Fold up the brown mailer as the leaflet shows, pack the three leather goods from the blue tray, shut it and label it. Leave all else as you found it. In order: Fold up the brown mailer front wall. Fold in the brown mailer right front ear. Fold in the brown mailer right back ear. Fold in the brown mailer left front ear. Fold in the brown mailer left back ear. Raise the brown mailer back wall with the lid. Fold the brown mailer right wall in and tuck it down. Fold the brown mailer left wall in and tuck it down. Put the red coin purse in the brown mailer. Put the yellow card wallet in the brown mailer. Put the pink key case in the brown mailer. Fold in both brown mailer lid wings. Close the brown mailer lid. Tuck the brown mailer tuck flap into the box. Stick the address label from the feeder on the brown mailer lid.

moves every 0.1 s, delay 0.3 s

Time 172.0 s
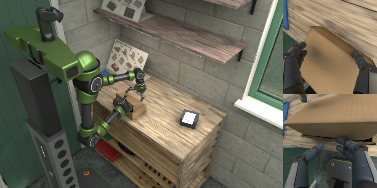C538 R459828628510580560580529447031t500476645i512524647m488523646e417788515 L482827658458588521582547465120t500569645i512432647m488432647e409761624

L495504498498497493500m500501500
L494504498498497492500t500500501
Ri500501500 L494505498498497492500
R497497499i500501500 L494505498498497492500
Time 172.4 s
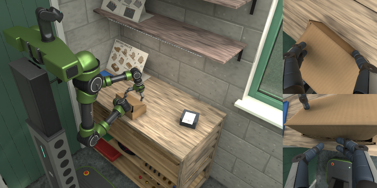C538 R459828628511580559580529447031t500476645i512524647m488523646e417788515 L481828657464592515588539472121t500570645i512432647m488431647e404766624

R489489490i500500499 L495505498498497492500
R481482482i500499500 L495506499498498491500t500499500m500502500
R482484482i500499500 L495506499498499491500
R489490489 L495505499499499491500t500499500
